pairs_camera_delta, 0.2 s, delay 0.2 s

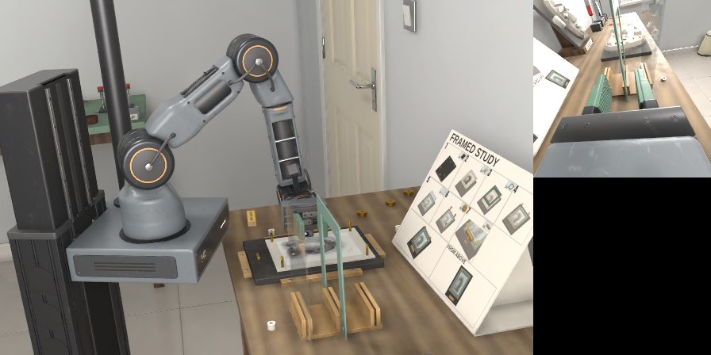R 95 105 1425, 17 33 -93, -99 10 -14, 38. Base. Camera 711, -8 -94 -33

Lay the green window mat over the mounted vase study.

position x=-1 y=+1 z=-7 rotation rx=-0.2 ry=+1.0 rz=-2.4 | base forward=+0 left=+0 turn_left=+0.0
